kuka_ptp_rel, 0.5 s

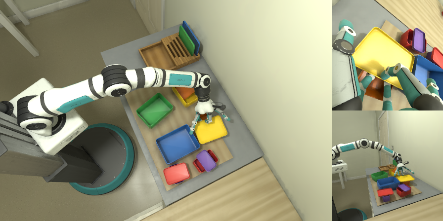R joints 29 68 52 -48 65 -144, 612 -503 87, -29 -62 -73, -77 60 -20, 150, tips 0 -110 136, -12 4 127, 67 92 133, -16 21 147, -25 -7 147. Torso joints 733. Base. Camera 227 -546 1104, 26 23 -94, 71 -71 2

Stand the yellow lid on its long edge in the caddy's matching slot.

PTP_REL {A1 -0.16, A2 -2.68, A3 1.64, A4 0.28, A5 0.49, A6 -0.39}
GRIP(146.4)
SET_index({index_x 3.7, index_y -0.3, index_z 1.9})
SET_ring({ring_x 4.4, ring_y -2.7, ring_z -0.7})
SET_little({little_x 5.1, little_y -3.0, little_z -2.7})
